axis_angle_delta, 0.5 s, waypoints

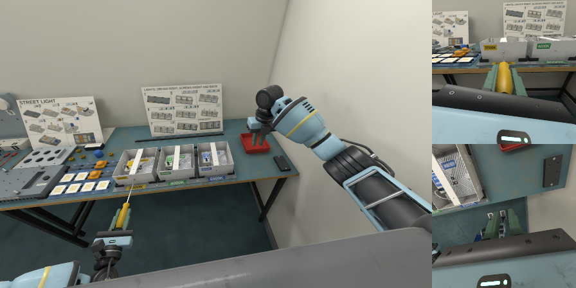R 558 -258 218, 0 1 -100, 0 -100 -1, 20. L 408 321 44, 100 0 1, 0 -97 -25, 26. Base. Head -8 42. Camera 112 -12 637, 74 -10 -67, -14 -99 0

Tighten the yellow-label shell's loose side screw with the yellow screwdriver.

right position: 0.0 0.0 0.0
left position: -0.4 0.1 0.0; rotation: -1.00 0.00 0.00 62.9; gripper: 0.0
base: 0.0 0.0 0.0
head: -0.1 -0.1
